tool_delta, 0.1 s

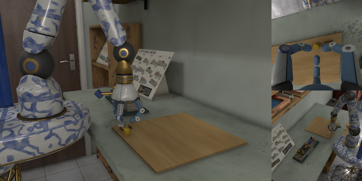R -40 300 726, 0 100 0, 27 0 96, 30, tips 0 -23 133, 20 12 133, -19 12 132. Base. Camera 351, 0 24 97, 100 1 0

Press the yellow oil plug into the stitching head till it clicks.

R498500504501500500501t500500499i500500500m500500500
